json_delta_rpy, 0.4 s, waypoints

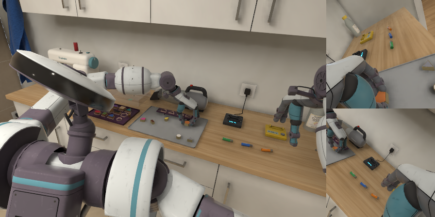R 384 -633 234, 0 0 -100, 100 0 0, 119, tips 21 -14 152, 30 130 154, 6 130 155. L 691 -290 30, 0 -1 -100, -8 100 -1, 21, tips 21 -38 152, 34 -80 154, 8 -80 154. Base. Camera -274 -297 623, 87 13 -48, 16 -99 3

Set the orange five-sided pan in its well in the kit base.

{"right": {"position": {"x": -0.4, "y": -0.1, "z": 0.2}}, "left": {"position": {"x": 1.8, "y": 30.2, "z": 33.3}, "rotation": {"roll": 0.2, "pitch": 0.5, "yaw": 6.0}, "grip": 0.05, "thumb": {"thumb_x": 1.1, "thumb_y": -15.3, "thumb_z": -4.4}, "index": {"index_x": -1.3, "index_y": 8.0, "index_z": -2.0}, "middle": {"middle_x": 0.0, "middle_y": 8.0, "middle_z": -2.9}}, "base": {"forward": 0.0, "left": -0.1, "turn_left": 0.0}}
